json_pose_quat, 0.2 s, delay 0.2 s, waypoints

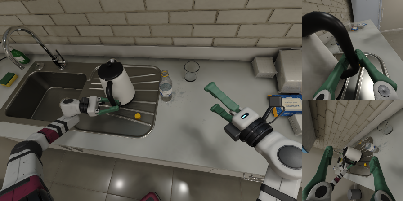R 577 198 335, 11 97 -23, 21 -25 -95, 100. L 344 509 127, 84 -53 -15, -53 -85 6, 14. Camera 332 88 741, 21 47 -86, 81 -58 -12
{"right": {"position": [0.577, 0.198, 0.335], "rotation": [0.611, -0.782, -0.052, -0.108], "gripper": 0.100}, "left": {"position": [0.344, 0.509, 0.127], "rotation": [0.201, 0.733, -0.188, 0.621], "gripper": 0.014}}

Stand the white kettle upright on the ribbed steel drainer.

{"right": {"position": [0.575, 0.196, 0.336], "rotation": [0.612, -0.782, -0.053, -0.108]}, "left": {"position": [0.341, 0.506, 0.117], "rotation": [0.188, 0.730, -0.202, 0.625], "gripper": 0.000}}
